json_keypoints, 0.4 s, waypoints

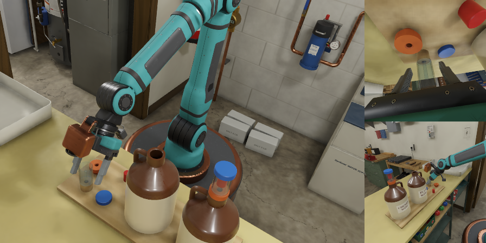R 607 -228 863, 62 -15 -77, 24 97 0, 68. Camera 1217 45 1591, -79 -5 -61, -17 98 14
{"arm": {"points": [532.1, -209.9, 954.9, 596.5, -270.6, 862.8, 617.6, -185.3, 863.1]}}

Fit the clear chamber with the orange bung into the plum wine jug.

{"arm": {"points": [532.0, -208.9, 955.2, 600.7, -252.9, 863.5, 613.5, -202.5, 863.6]}}
